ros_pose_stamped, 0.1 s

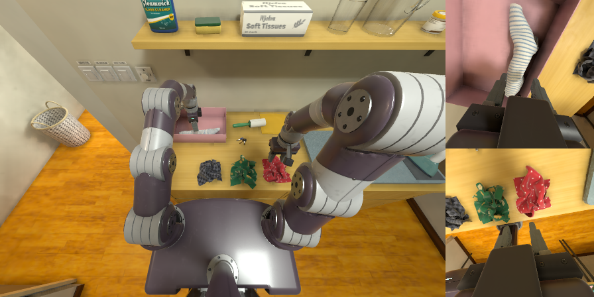R 319 -228 1082, 0 -1 -100, 0 -100 1, 40. L 583 156 995, 0 0 -100, -99 -15 0, 52. Base. Head 0 57. Camera 13 0 1640, 54 0 -84, 0 -100 0
right_pose: {position: {x: 0.3193, y: -0.2283, z: 1.0824}, orientation: {x: 1.000, y: -0.001, z: 0.000, w: 0.003}}
right_gripper: {position: 0.0400}
left_pose: {position: {x: 0.5826, y: 0.1562, z: 0.9948}, orientation: {x: 0.758, y: -0.652, z: 0.001, w: 0.001}}
left_gripper: {position: 0.0525}
base: {forward: 0.0000, left: 0.0000, turn_left: 0.000}
head: {pan: 0.001, tilt: 1.000}

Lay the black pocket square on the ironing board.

right_pose: {position: {x: 0.3214, y: -0.2225, z: 1.0806}, orientation: {x: 1.000, y: -0.002, z: 0.000, w: 0.003}}
left_pose: {position: {x: 0.5652, y: 0.1635, z: 1.0102}, orientation: {x: 0.807, y: -0.590, z: 0.001, w: 0.001}}
base: {forward: 0.0001, left: 0.0001, turn_left: 0.000}
